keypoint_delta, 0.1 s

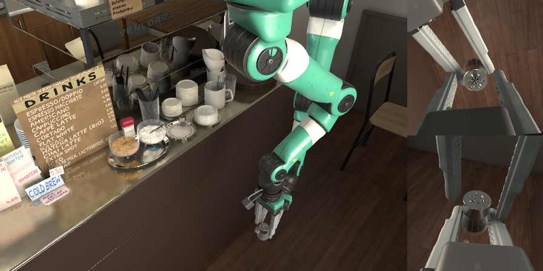R 181 926 714, -45 39 -80, -87 0 49, 30. L 180 894 712, 0 100 0, 63 0 -78, 47. Base. Camera 1838, 0 61 79, 100 1 0

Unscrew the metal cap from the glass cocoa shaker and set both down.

R500500500475500514525500486 L499502500 B500500500
